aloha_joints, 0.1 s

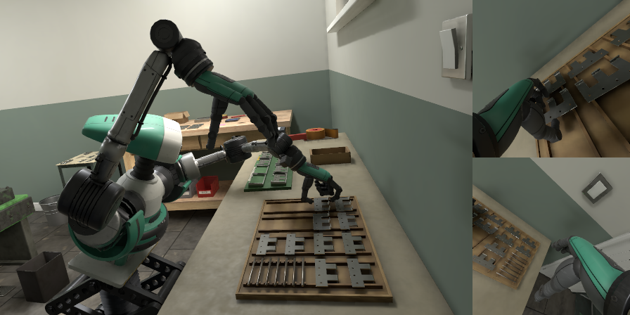R joints 160 49 -79 65 -92 109 -164, 554 -350 1174, -1 0 -100, 100 0 -1, 96, tips 15 -12 123, 21 106 124, 4 106 125, -13 107 122, -28 104 102. L joints 125 27 -85 85 65 -79 59, 698 54 872, 4 -1 -100, -100 0 -4, 33, tips 16 -14 109, 16 -80 110, 6 -44 74, -10 -40 66, -21 -39 59. Torso joints 61. Base. Camera 685 -961 1304, -22 94 -25, 97 20 -13
[2.176, 0.480, -1.488, 1.478, 1.143, -1.375, 1.024, 0.35, 0.016, -0.014, 0.109, 0.016, -0.080, 0.110, 0.006, -0.044, 0.074, -0.010, -0.040, 0.066, -0.021, -0.039, 0.059, 2.787, 0.853, -1.370, 1.126, -1.611, 1.908, -2.863, 1.00, 0.015, -0.012, 0.123, 0.021, 0.106, 0.124, 0.004, 0.106, 0.125, -0.013, 0.107, 0.122, -0.028, 0.104, 0.102, 0.061, 0.000, 0.000, 0.000]

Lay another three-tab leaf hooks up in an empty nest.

[2.163, 0.483, -1.492, 1.487, 1.131, -1.367, 1.034, 0.35, 0.016, -0.013, 0.109, 0.016, -0.080, 0.110, 0.006, -0.044, 0.073, -0.010, -0.041, 0.066, -0.022, -0.040, 0.059, 2.787, 0.853, -1.370, 1.126, -1.611, 1.908, -2.863, 1.00, 0.015, -0.012, 0.123, 0.021, 0.106, 0.124, 0.004, 0.106, 0.125, -0.013, 0.107, 0.122, -0.028, 0.104, 0.102, 0.061, 0.000, 0.000, 0.000]
